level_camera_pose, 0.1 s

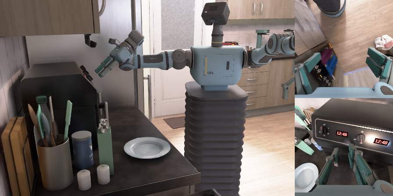R -207 201 1128, -66 61 -43, -56 -2 83, 28. L 571 279 903, 0 100 0, 100 0 -5, 120. Camera 500, -1 28 96, 100 2 0
R448550532434561457444498583028 L643570476500600500600500495120

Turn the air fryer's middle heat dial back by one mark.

R443549536430562463446489583028
